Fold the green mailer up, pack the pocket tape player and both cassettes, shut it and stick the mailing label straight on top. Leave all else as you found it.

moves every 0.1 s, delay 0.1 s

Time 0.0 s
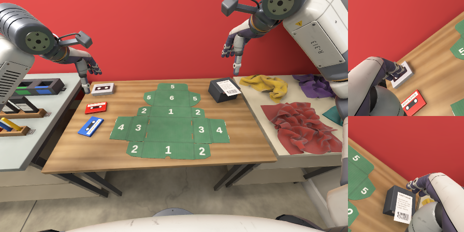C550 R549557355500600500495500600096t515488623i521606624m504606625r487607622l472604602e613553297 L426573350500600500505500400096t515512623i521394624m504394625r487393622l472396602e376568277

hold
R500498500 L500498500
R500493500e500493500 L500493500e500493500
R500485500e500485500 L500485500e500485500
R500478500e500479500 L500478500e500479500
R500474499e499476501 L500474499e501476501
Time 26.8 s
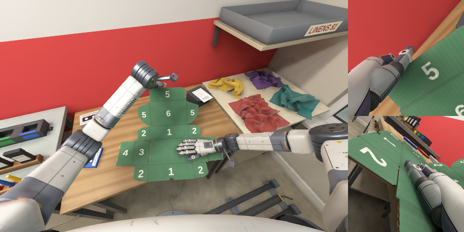C550 R526673320455589499411455499030t556604574i527644597m504654601r482645597l460623585e612582290 L478611371500600501505501400000t565405580i523420605m505416611r487421606l468431591e425600296

Rt502499501m500495506 L503470458492500500500i500501501
Rr500496504 L503473456491500500500i500500501e498491506
Rr500497504 L504477454489500500500i500499500e487480509
L504480453488501500500i500500499r500501499e471459514
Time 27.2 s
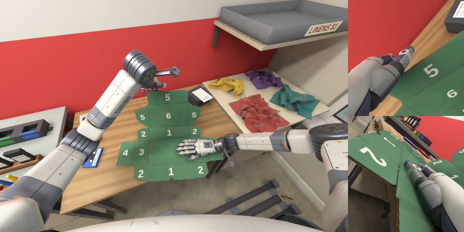C550 R526673320455589499411455498030t557604574i527644597m505654602r482644597l460623585e612582290 L479599352501600491505490401000t565405580i523420606m505416611r487421606l468431591e424598297

Rt500500501m499494506 L503485451487500499500e463449513
Rt499500501r500496504 L502490449486500499500e467452509
Rm499495505r500497504 L503494449486500499500e477463505
Rt500500501 L504498449486500499500r500501500e484472502
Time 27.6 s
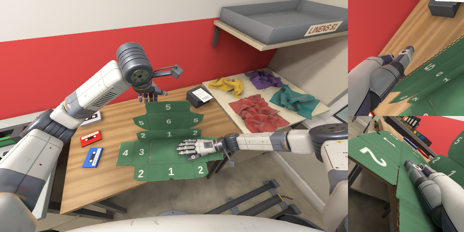C550 R526673320455589500411455498030t557603575i527643597m504653602r482644598l460623585e612582290 L480593331501597474504474404000t565405580i523420605m505416611r487421605l468431591e411581301

Ri499496504r500497504 L504503450486499499500e485478500
L504508450486500499500r500502500e486479499
Rr500497503 L503513450486500499500e486478498
L504518451486500499500m500501500r500501500e487478498
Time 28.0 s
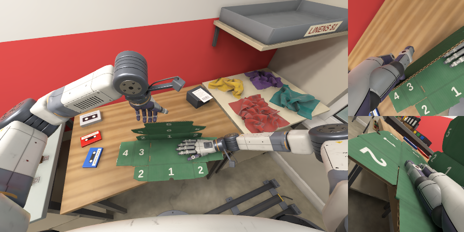C550 R526673320455589500411455498030t556604575i527643597m504653602r482645598l460623585e612582290 L482595309502590457504457410000t565405580i523420605m505415611r487422605l468431591e405571302

Rt499500500 L503523454487499499500r500499500e488480497
L503527456488500499500e492482498
Rt499500500 L503531458491500499500e496497498
L502534461493500500500e501514498
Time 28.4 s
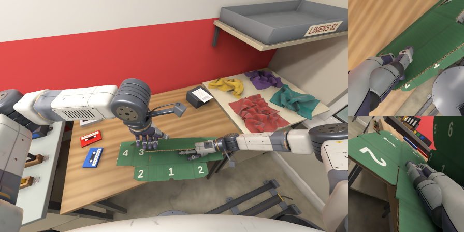C550 R526673320455589500411455498029t555604574i527643597m504653602r482645598l460623585e612582290 L483604289503582443504443418000t565405580i523420605m505416611r487422605l468431591e400562301

Rt499500501 L502524474
Rt501499501 L501511490498500500500
Rt499500501
Rt500499500i499496505r500498503 L500500502
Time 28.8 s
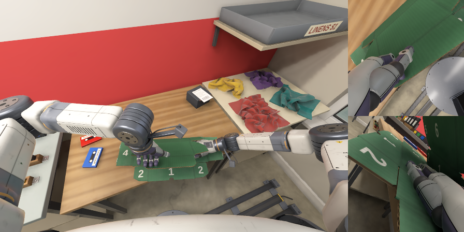C550 R526673320455589500411455498029t554604575i527643597m504654602r482645598l460623585e612582290 L483612280503579439504439421000t565405580i523420605m505416611r487422605l468431591e400567300

L499489515502500500500
L499475531505500500500
Rt502499500r500496504 L498467543508500500500
Ri499496504 L498468546509500501500m500500501
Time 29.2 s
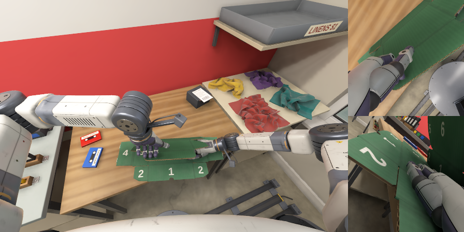C550 R526673320455589499411455498030t553604574i527644597m504654602r482645598l460623585e612582290 L483606288503582442504442418000t565405580i523420605m505416611r487422605l468431591e400563300

Rt503500500i499497504 L498472548510500501500
Rt502500501r500498502 L498477550511500501500
L497483552512500500500
Rt501500501 L497489553513500500500
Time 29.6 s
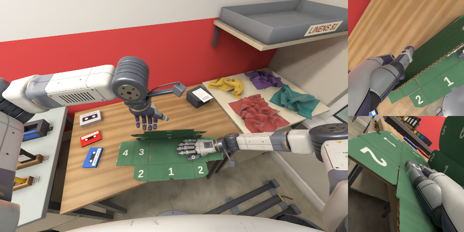C550 R526673320455589500411455498030t556604574i526644597m504654602r482645597l460623585e612582290 L482595308502589455504455411000t565405580i523420605m505416612r487422605l468431591e400555301

Rr501497503 L497494554513500501500m500500499e502491501
Rt502499500i500496504 L497499555513500501500e501493502
Rt499500501i500496503m500494505 L498504554513500500500
Rt499500501 L497508554513500500500
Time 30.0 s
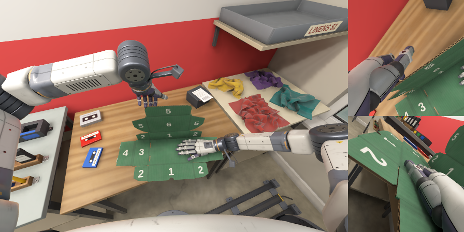C550 R526673320455589500411455498030t557603574i527644597m504654602r482645597l460623585e612582290 L480593331501596472505472404000t565404580i523420605m505416611r487422605l468431591e400551302

Rt500500501 L497507553512500501500
Ri499495504m499493507 L498504551512500501500
R503507499t500500501i499496503m499494506 L497495530511502500500
Ri499497503 L495485502509504500500
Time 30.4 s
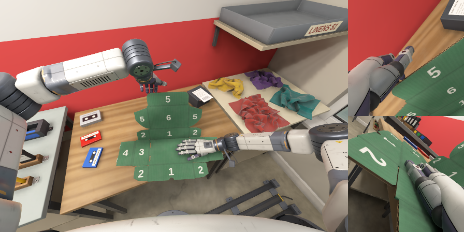C550 R526673320455589499411455498029t556604574i527643596m505653601r483645597l460623585e612582290 L479594352500599488504488401000t565404580i523420605m505416611r487422605l468431591e403553303

Rt501499501i500499502 L492486474507507500500
Ri500499502 L491495456506509499500
Rt500499501i500498503 L490508454505512499500
Ri500497504 L488516461504516499500
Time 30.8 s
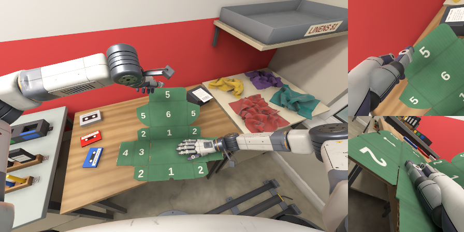C550 R526673320455589499411455499029t556604574i527644596m504653601r483645597l460623585e612582290 L476590341500600498494498400000t565404580i523420605m505416611r487422605l468431591e395552298

Ri500496505m499495507 L488523472503518499500
Rt500499500i499495506 L488525482503519498500
Rt499500500m499494507r500497504 L489526488502520498500
Rm499495506 L488527491502520498500
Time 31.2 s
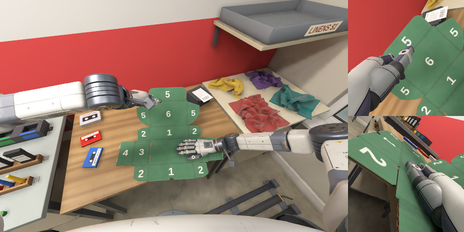C550 R526673320455589499411455499030t554604574i527643597m504654602r483645597l460623585e612582290 L471599330502600504468504405000t565404580i523420605m505416611r487422605l468431591e382558287

Rm499495505 L488526493502519497500
Rt502499501 L488527493503519497500
Ri500496505m499496504r500498502 L488527493503519498500
Rm499495505 L489526493502519498500
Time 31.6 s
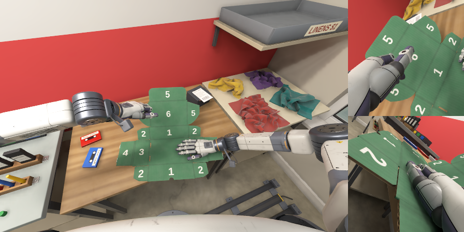C550 R526673320455589499411455499029t554604574i526643597m504653602r482645598l460623585e612582290 L466610327507600506443509418000t565405580i523420605m505416611r487422605l468431591e373563274

Rt501500500 L489526494502519498500
Ri500497503r500497503 L488526493502519498500
Ri500496504m500495506 L488527492502519498500e492498484
L488527493503519498500e494497488
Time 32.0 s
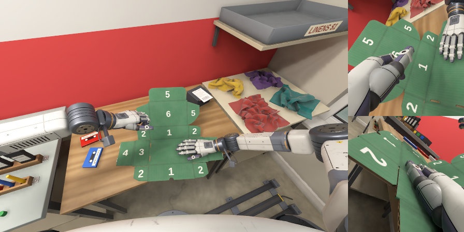C550 R526673320455589499411455499030t555604574i527644597m504654602r482645597l460623585e612582290 L462620323511599507424513437000t565404580i523420605m505416611r487422605l468431591e368564265

Rt501499501 L488526494503519498500
Ri500495504m500495505 L488526494503519498500
Rm500496505 L492517496502513498500
L497508499501506499500
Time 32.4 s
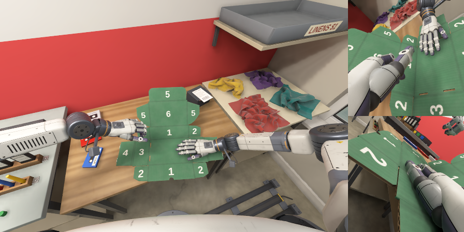C550 R526673320455589500411455499030t556604574i527643597m504654602r482645597l460623585e613582290 L457631320516598507410517459000t565405580i523420605m505416611r487422605l468431591e366564260

Ri500496504m500495505
Ri500497504m500495505
hold
Li500498501
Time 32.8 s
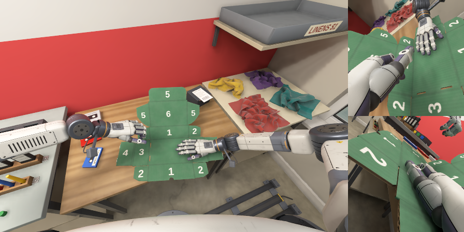C550 R526673320455589499411455499030t556604574i527643596m504654602r482645597l460623585e612582290 L457632320517598507410518461000t565404580i523420605m505416611r487422605l468431591e366564260

Ri500495506m499495505 Lt498498499i501486507m500495503r500498502
Lt495495497i502466509m500472509r499484508l499494504
Ri500495505m500494505 Lt496494495i503450499m500448503r498462509l497477508
Lt494495496i503453487m500445493r497447497l494459502
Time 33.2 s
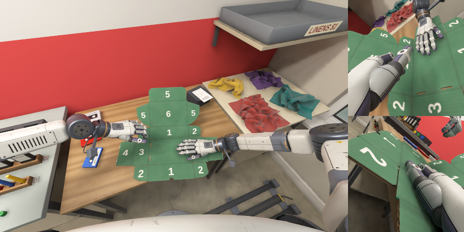C550 R526673320455589499411455499030t556604574i527643597m504653602r482645597l460623585e612582290 L457631320517598507410518461000t562402578i524396614m505400619r486413611l468428594e366564260

Rt500500501m500494506 Lt494496498i501475488m500463487r497455489l494457492
Rm500493507 Li500491492m500482488r498474486
Ri500495506m500494507 Lt498498499i500496495r499490491l498488491
Rt500499500 Lt499499499m500495495r499494493l499496496
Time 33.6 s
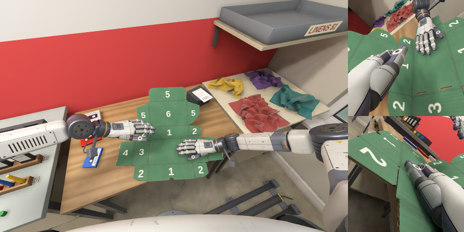C550 R526673320455589499411455499029t556604575i527643597m504653602r482645597l460623585e612582290 L457631320517598507410518461025t556397575i526361601m505351606r483361603l461382589e366564260

L504508501500503499500m500496497r500496496l499497497
Rt500499500i500495505 L513527502501509495500m500497497r500497497l499497498
Rt500500501m500495506 L521544503501515491500i500499499
Ri500496505 L524552504502517489500
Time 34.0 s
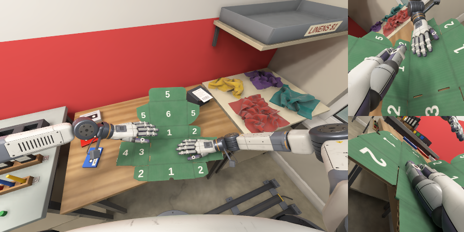C550 R526673321455589499411455499029t555603574i527643597m504653602r482645598l460623585e612582290 L460638320521597506408522469029t555396574i527357597m505347602r483356597l460377585e367567262

Rt499501500i500496505r500498503 L525551505503517489500l500500499
Rt499500500 L525551504503517489500l501500500
R502503500i500497504 L524548504502516490500l500500499e534547512
R501494500r500499502 L520543503502512493500e532537510
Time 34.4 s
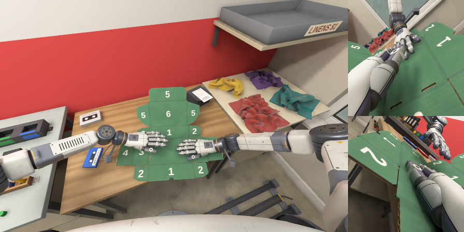C550 R526673320455589500411455499029t555604574i527644597m504653602r482645598l460623585e613582290 L471659321538593502408538493029t555396574i527356597m505347602r483355597l460377585e378588268

R499484497500502496500i500496504m499495505 L515535503502506496500e525526507
R495475491500507497500t501500500 L511529501501502499500
R490472485500512498500i500501498m500502498 L507522500
R486473482499516499500i500504496m500505495r500500499 L504512500
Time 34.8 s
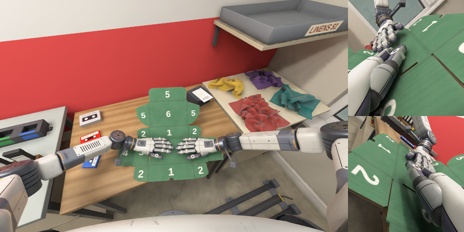C550 R525666318458591502409458505025t556604574i527639602m504648607r483643601l460623585e616577288 L477673322543590499410543501030t555396574i527356596m505345600r483355596l460377585e389601271

R484476481499518499500i500504496 Lr500499500l500501501
R484477481499518499500r500499500 L500507499500500502500i500502503
R485477481500517499500r500504495 L500507499m499502503r500501502
R485477481500517499500 Lt500501502i500503503r500503503
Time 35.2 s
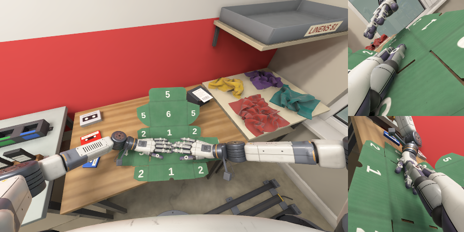C550 R518656311461592511413460527029t556604574i527643598m504653603r483639604l460623585e623578279 L478673322544590499410544501030t556396573i527355595m505345600r483353595l460377584e391603271

R485478481500518498500i500500499 Li500503503m499503504l500501502
R485478482500518498500 Lr500502502
R484478482500518499500i500500499e494526483 Li500503503r500502502
R484477483500518499500i500499500 Ll501500501
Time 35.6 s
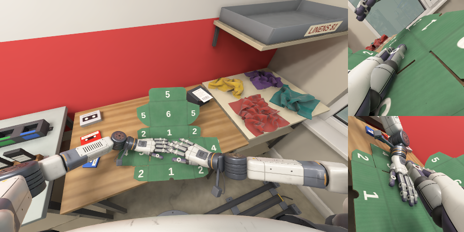C550 R512646303468593520421462549028t556604574i527641600m504653603r483642602l460623585e626588266 L478673322545589500411545501030t556396574i527356596m504345601r482354596l460377585e391603271

R486480485500515499500i500499500 Li500503503m500503504r500502503
R493490492500509500500i500504495 Li500503504r500502503l500499500
R498498498500503500500 Lm500504504
R500501501 Lm500505505l500501501
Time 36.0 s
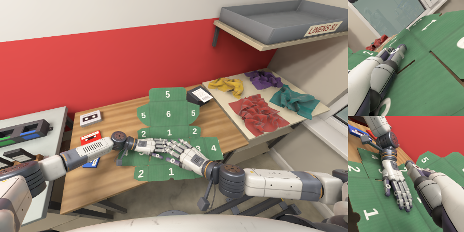C550 R508640298472593525431462562027t556604574i526639602m504653603r483642602l460623585e622597263 L478673322545589500411545501030t556396574i527356596m504345601r482354597l460377585e391603271

Lt499501502l500500499
Ri500499500 Li501504504m500504504l500500499
hold
Ri501503496
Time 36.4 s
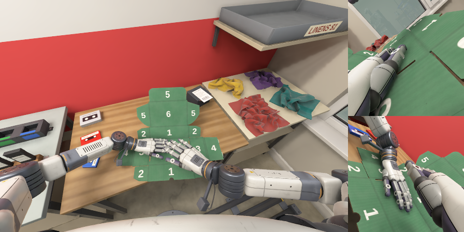C550 R508640298472593525431463562027t556604574i526639602m504653603r483642602l460623585e621598263 L478673322545589500411545501029t555396575i527356597m504346602r482355597l461378587e391603271

R501501502i501505494
Ll499499498
Li500503504l499499497
Ll499499497
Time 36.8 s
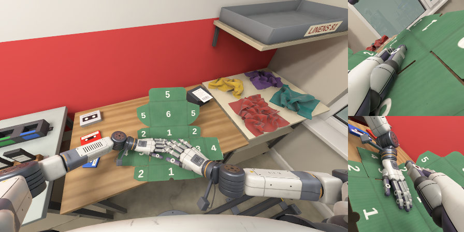C550 R508640298472593525431463562028t556604574i526641601m504653603r483642602l460623585e621597263 L478673323545589500411545501029t555396575i527357597m504347602r482355597l461378587e391603271

Ll499499497
Lt499500501i500503503l499499496
Rt507495502i499500500m500496504 Ll499498495
Rt522473517i495490510m499470519r500486511l500495505 Ll499497494
